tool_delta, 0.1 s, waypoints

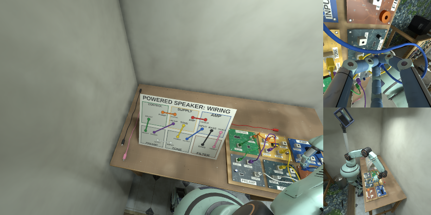R 630 638 104, -32 76 -56, -37 -65 -67, 4, tips 0 -5 144, 10 4 146, -12 5 146. Base. Camera 754, 0 84 54, 100 0 0

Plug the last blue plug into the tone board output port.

R500484518504500500499t500502500i475495485m523494487 B500500500
